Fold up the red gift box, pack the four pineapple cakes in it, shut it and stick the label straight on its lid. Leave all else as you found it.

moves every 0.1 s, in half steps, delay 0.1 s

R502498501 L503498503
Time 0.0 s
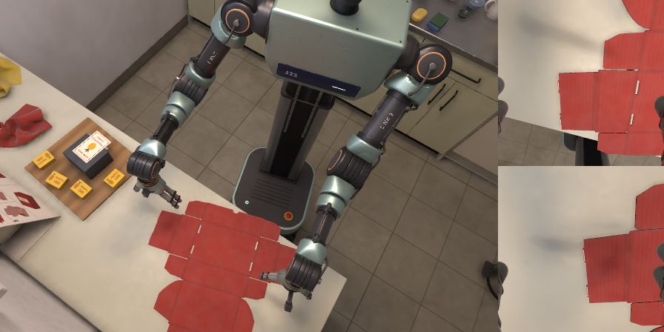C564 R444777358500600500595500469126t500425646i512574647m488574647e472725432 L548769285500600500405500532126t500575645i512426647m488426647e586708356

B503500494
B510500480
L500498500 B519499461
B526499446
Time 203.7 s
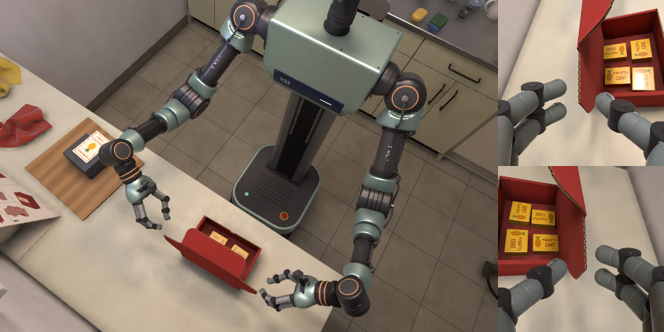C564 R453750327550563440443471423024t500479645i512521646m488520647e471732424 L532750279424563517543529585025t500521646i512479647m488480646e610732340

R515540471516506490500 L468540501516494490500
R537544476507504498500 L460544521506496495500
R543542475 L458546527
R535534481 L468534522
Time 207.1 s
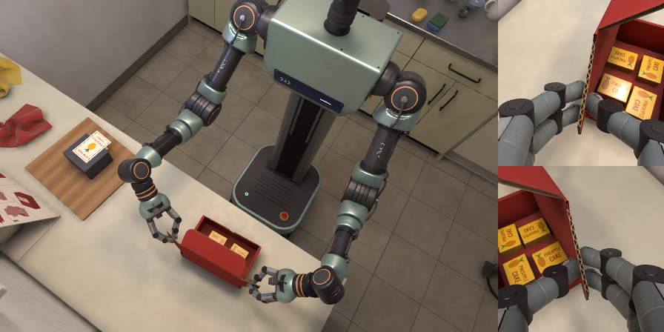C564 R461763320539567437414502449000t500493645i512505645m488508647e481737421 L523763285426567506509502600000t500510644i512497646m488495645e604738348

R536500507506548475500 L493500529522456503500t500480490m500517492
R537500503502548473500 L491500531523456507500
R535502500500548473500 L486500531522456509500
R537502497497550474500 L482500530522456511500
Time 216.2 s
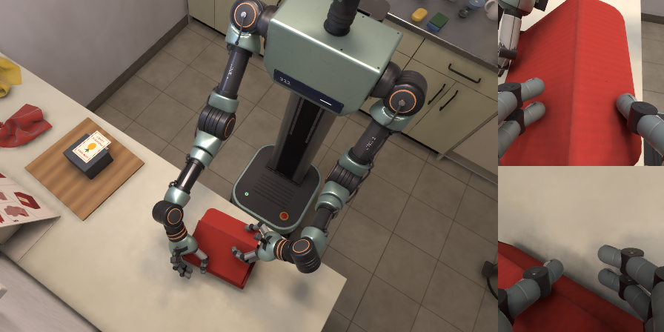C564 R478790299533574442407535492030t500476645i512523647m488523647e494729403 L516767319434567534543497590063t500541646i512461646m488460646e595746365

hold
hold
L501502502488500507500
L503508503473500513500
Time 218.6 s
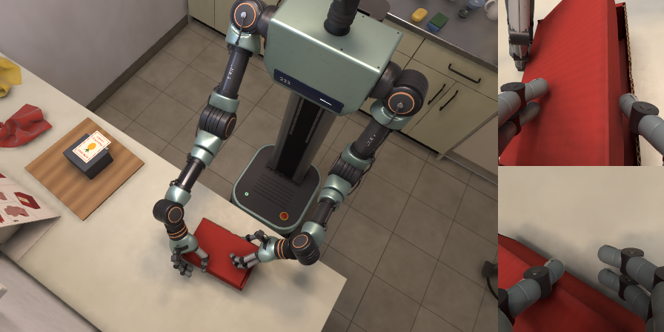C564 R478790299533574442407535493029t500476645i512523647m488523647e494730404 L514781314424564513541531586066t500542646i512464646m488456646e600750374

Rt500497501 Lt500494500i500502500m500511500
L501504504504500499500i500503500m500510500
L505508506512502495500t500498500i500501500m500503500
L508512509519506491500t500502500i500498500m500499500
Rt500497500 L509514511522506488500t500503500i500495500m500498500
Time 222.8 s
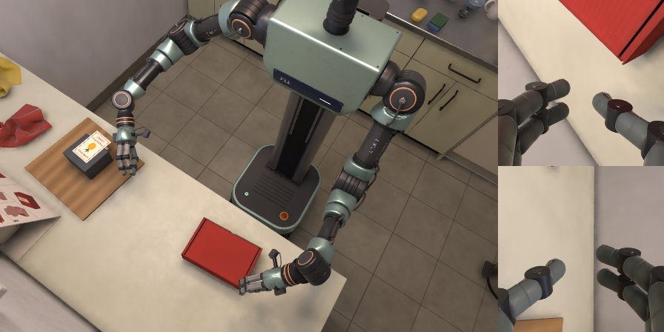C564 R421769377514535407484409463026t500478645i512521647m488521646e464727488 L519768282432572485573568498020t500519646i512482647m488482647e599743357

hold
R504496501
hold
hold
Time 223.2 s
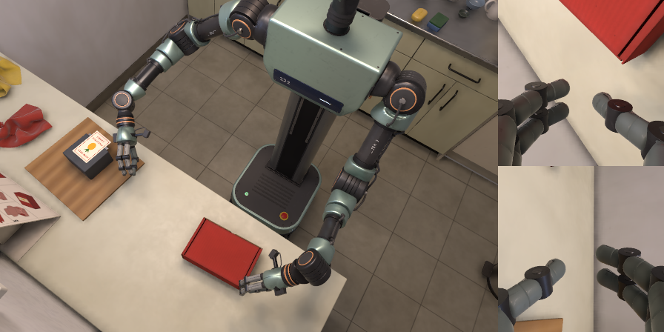C564 R421769377514535407484409463026t500478645i512521647m488521646e464727488 L519768282432572485573568498020t500519646i512482647m488482647e599743357

hold
B501496492
R504496501 B503488476
B505479458
B506471444
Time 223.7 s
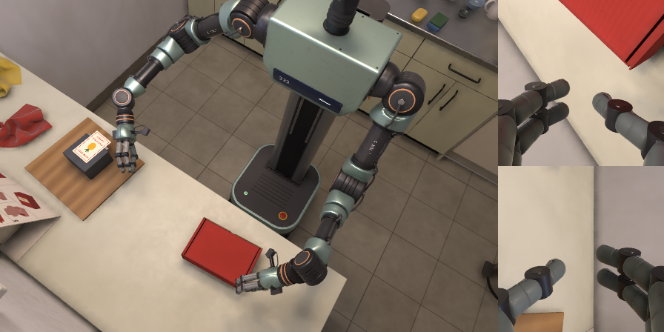C564 R418768381511536407483409463026t500478645i512521647m488521646e463727492 L514768284431572487573569496020t500519646i512482647m488482647e595743357

B506467437
B506469439
B505474447
B504481462
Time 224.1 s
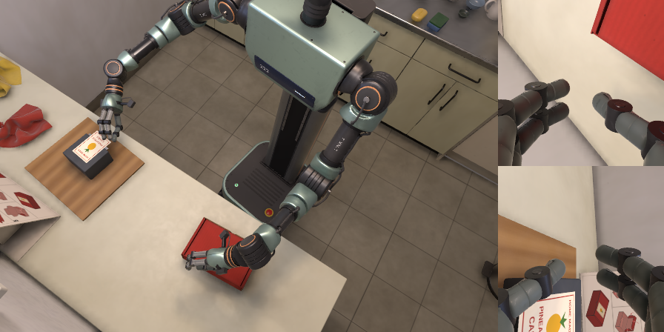C564 R397769414496535406476409467026t500478645i512521647m488521646e462727515 L475768302431572499571568484020t500519646i512482647m488482647e569743360

B502491482
hold
hold
hold
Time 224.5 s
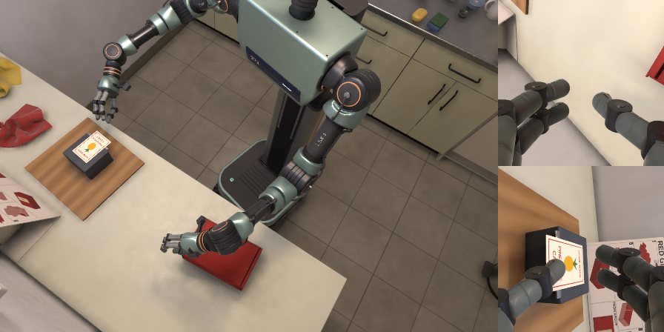C564 R392769428489535407474409468026t500478645i512521647m488521646e463727525 L461768311431572503570568479020t500519646i512482647m488482647e558743362

hold
hold
hold
hold
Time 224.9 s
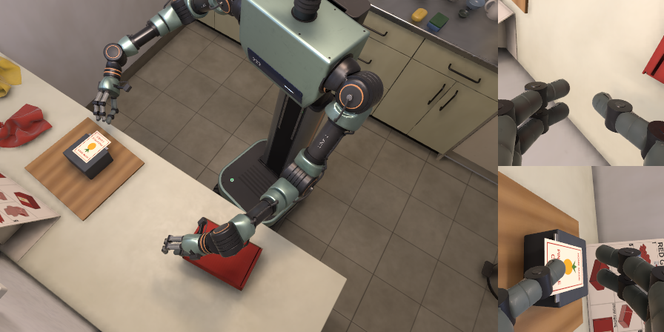C564 R392769428489535407474409468026t500478645i512521647m488521646e463727524 L461768311431572503570568479020t500519646i512482647m488482647e558743362

hold
R502528494489500509500
R499558491477500520500
R498574485470502522500
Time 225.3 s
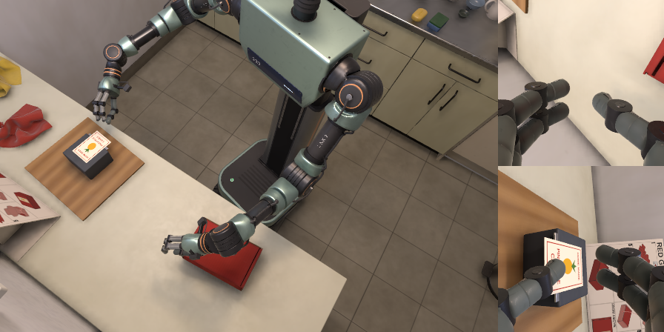C564 R392770427489533406477407470026t500478645i512521647m488521646e463729523 L462768311431572503570568479020t500519646i512482647m488482647e558743362

R495564482473502521500
R492548477480500517500
R487524475488500513500
R483510474493500508500
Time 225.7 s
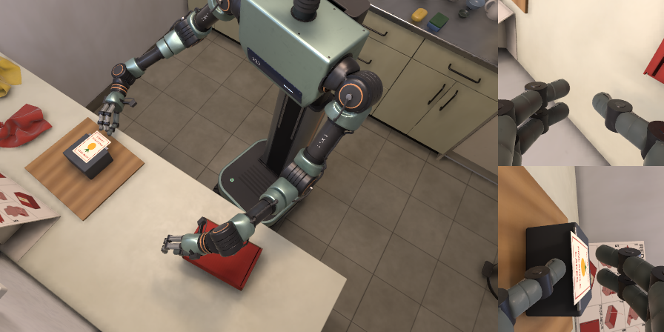C564 R390783424485513402490401489026t500478645i512521647m488521646e466740506 L461768311431572503570568479020t500519646i512482647m488482647e558743362

R484506478494500505500
R490504484497500503500
R497500495
hold
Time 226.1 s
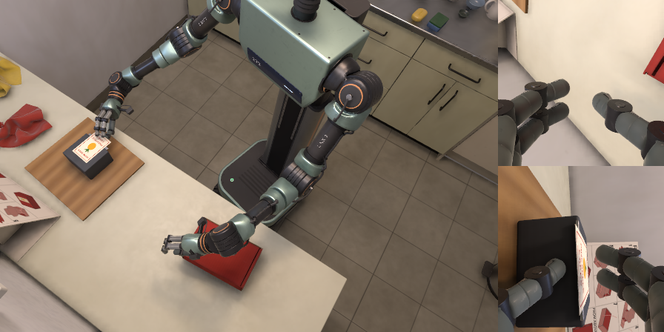C564 R386785419485507401494400494026t500478645i512521647m488521646e461740496 L461768311431572503570568479020t500519646i512482647m488482647e558743363

hold
hold
Rt500503500i500495499m500497500
Rt500504500i500494499m500496500
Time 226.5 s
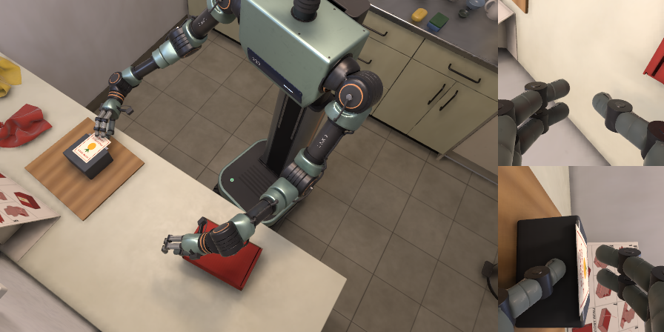C564 R387785419485507401495400493026t500478645i512521647m488521646e461740496 L462768311431572503570568479020t500519646i512482647m488482647e558743363

Rm500496500
Rt500504500i500495500m500496500
Rt500504500i500496500m500496500
Ri500496500m500496500
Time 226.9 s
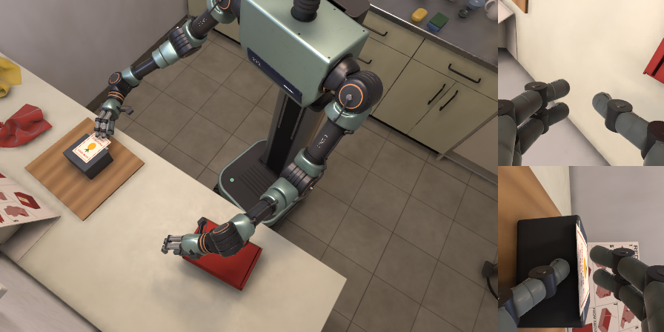C564 R386785419485508401495400493018t500482645i512515646m488517646e461740496 L461768311431572503570568479020t500519646i512482647m488482647e558743363

Rt500504500i500495500m500496500
Rt500504500m500496500
Ri500496500m500496500
Rt500504500i500495500m500496500
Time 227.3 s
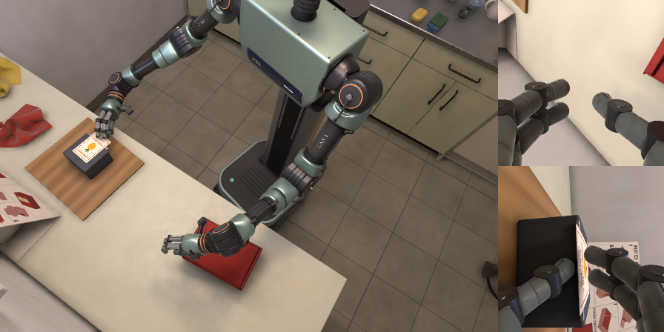C564 R386785419485508401495400493008t500486645i512510646m488513646e461740496 L461768311431572503570568479020t500519646i512482647m488482647e558743362

Rt500504500i500495500m500496500
Rm500496500
Rt500504500m500495500
Rt500504500i500499500m500495500
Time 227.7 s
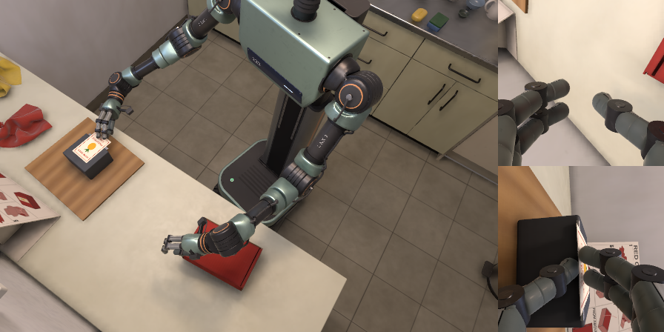C564 R386785419485508401495400493000t500490645i512506647m488509646e461740496 L461768311431572503570568479020t500519646i512482647m488482647e558743363

Rt500501500m500499500
Rt500503498i500496498m500498498
Rt500506497i500493497m500496497
Rt500508496i500492496m500494497
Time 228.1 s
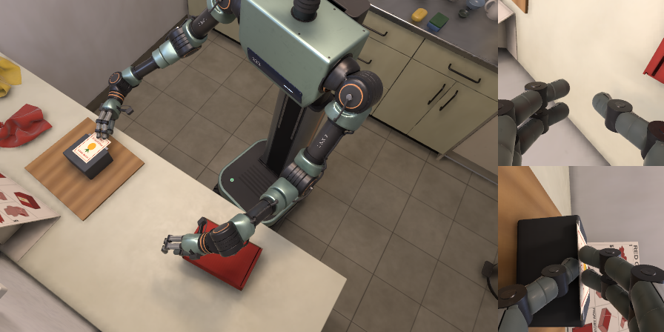C564 R386785419485508401495400493000t500491645i512506647m488507646e461740496 L461768311431572503570568479020t500519646i512482647m488482647e558743363

Ri500493497m500495498
Ri500493497
Rm500495498
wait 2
R505482504505500497500 L503500503
R508466509508500494500 L505502504
R512446516511500491500 L505500504
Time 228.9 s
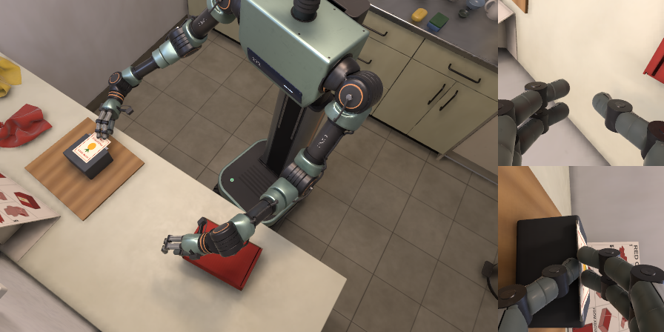C564 R386785419485509402494400492000t500492645i512505646m488506646e462740497 L461768311431572503570568479020t500519646i512482647m488482647e559743363

R517434520511500491500
R521424519511500493500
R526422512509498492500
R536440478506494494500
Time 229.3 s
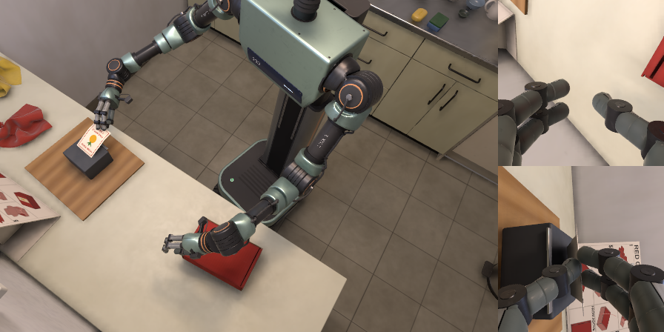C564 R389772423485518403488402484000t500492645i512505646m488506646e465736514 L462768311431572504570568479020t500519646i512482647m488482647e559743363

R548462439501490496500
R554482412499488498500
R557490402498486499500
R557496402500486500500
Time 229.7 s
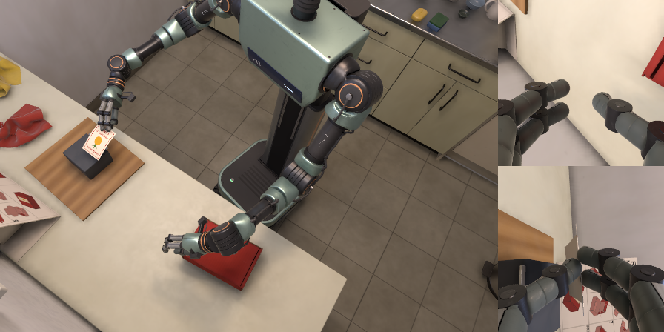C564 R398764412492520402485403481000t500492645i512505646m488506646e466736515 L462768311431572503570568479020t500519646i512482647m488482647e559743363

R558496400500484500500
R556496404501484498500
R556498404501486498500
R557498402501486498500
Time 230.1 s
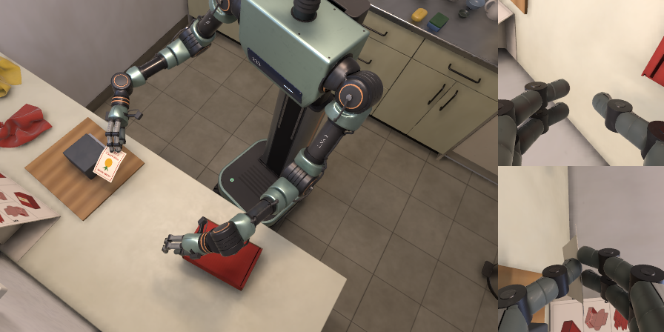C564 R409764392502520402487403480000t500492645i512505646m488506646e470745499 L462768311431572503570568479020t500519646i512482647m488482647e559743363

R556496400500484500500
R555496402500484500500
R557498402499486498500
R556498404499486498500
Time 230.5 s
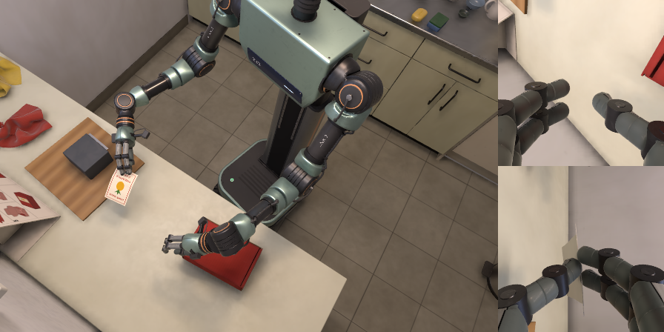C564 R421764372513520403488403479000t500492645i512505646m488506646e475749480 L462768311431572503570568479020t500519646i512482647m488482647e559743363

R557496402501486498500
R554496404500486500500
R556498404500486500500
R554498406500486500500
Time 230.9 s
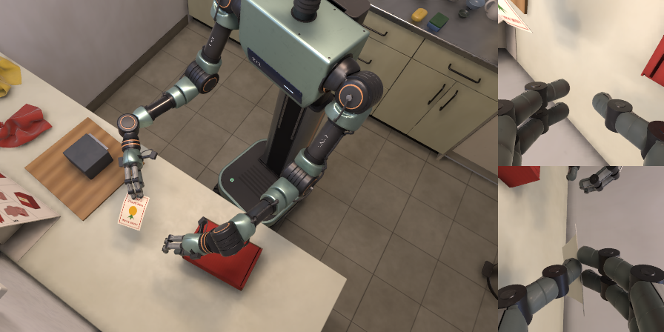C564 R432763351522519404489403478000t500492645i512505646m488506646e478747461 L462768311431572503570568479020t500519646i512482647m488482647e559743363

R553496409501486498500
R535496442501490498500
R514498481
hold
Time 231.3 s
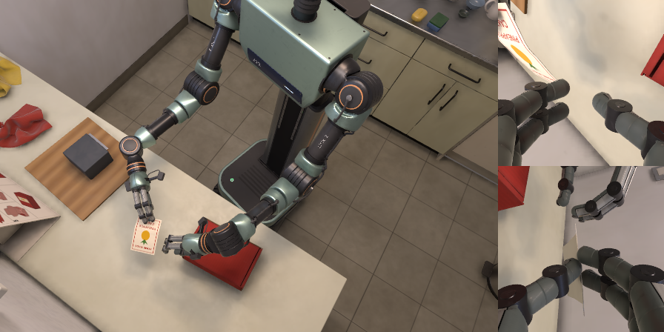C564 R442763333531518407490403478000t500492645i512505646m488506646e478742445 L462768311431572503570568479020t500519646i512482647m488482647e559743363

hold
hold
hold
R499498502
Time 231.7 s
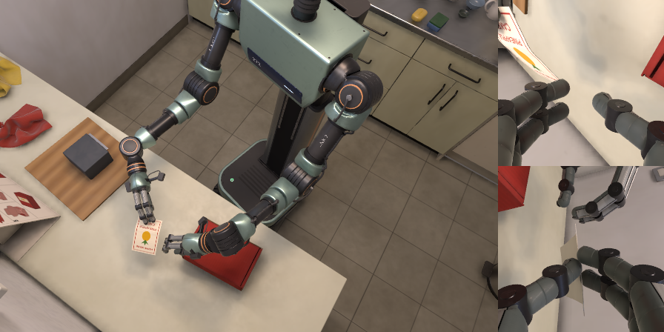C564 R442763334531518407490403477000t500492645i512505646m488506646e478742445 L462768311431572503570568479020t500519646i512482647m488482647e559743363

R497498503
hold
hold
R501498502
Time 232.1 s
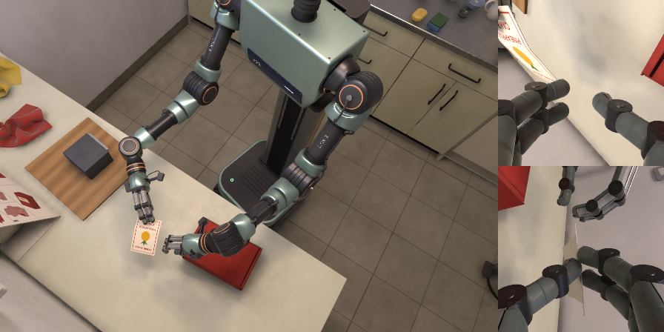C564 R442764334531519407490403477000t500492645i512505646m488506646e478741445 L462768311431572504570568479020t500519646i512482647m488482647e559743363

hold
B499502499
L501498502 B496508496
B491518492
R506496500 B487528488
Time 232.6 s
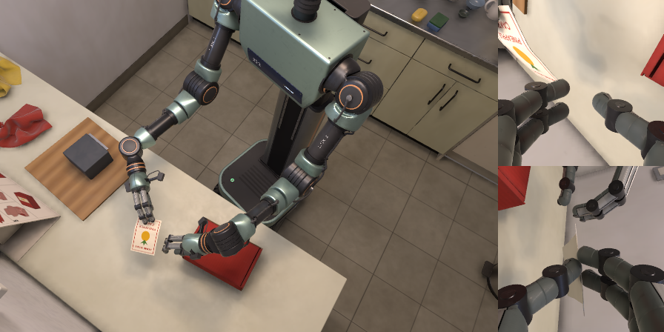C564 R442764334531518407489403477000t500492645i512505646m488506646e479741445 L462768311431572504570568479020t500519646i512482647m488482647e560743363

B482537484
B479545481
B475553478
B474557476
